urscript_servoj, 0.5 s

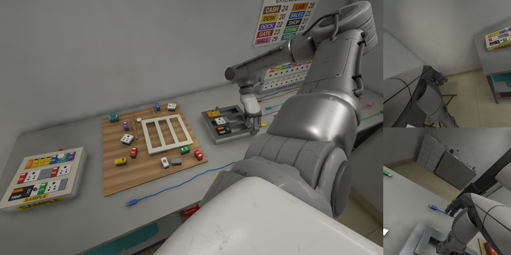R joints -32 105 -6 97 126 -85 -153, 218 -664 96, -3 2 -100, -76 65 4, 75, tips 11 5 134, 25 97 136, 6 96 135, -11 44 71. L joints 35 137 -59 133 103 -20 18, 406 560 311, 0 0 -100, -100 0 0, 104, tips 9 10 133, 25 -112 135, 6 -113 135, -11 -113 131. Torso joints 782. Base. Head -53 46. Camera 101 -66 642, 42 -55 -72, -79 -61 0
servoj([-0.5606, 1.8331, -0.1125, 1.6903, 2.1924, -1.4848, -2.6629]) # right
rq_move(70) # right
set_thumb([0.011, 0.005, 0.134]) # right
set_index([0.025, 0.097, 0.136]) # right
set_middle([0.006, 0.096, 0.135]) # right
set_ring([-0.011, 0.044, 0.071]) # right
servoj([0.6179, 2.3979, -1.0338, 2.3144, 1.7922, -0.3429, 0.3218]) # left
rq_move(0) # left
set_thumb([0.009, 0.010, 0.133]) # left
set_index([0.025, -0.112, 0.135]) # left
set_middle([0.006, -0.113, 0.135]) # left
set_ring([-0.011, -0.113, 0.131]) # left
set_torso([0.782])
set_base([0.000, 0.000, 0.0000])
set_head([-0.9163, 0.8011])

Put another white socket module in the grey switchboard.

servoj([-0.1217, 1.6124, -0.1760, 1.7801, 2.1139, -1.6710, -2.1967]) # right
rq_move(72) # right
set_thumb([0.011, 0.006, 0.134]) # right
set_index([0.025, 0.096, 0.136]) # right
servoj([0.6179, 2.3969, -1.0361, 2.3137, 1.7926, -0.3410, 0.3202]) # left
set_base([0.000, 0.000, -0.0002])
set_head([-0.9143, 0.8008])
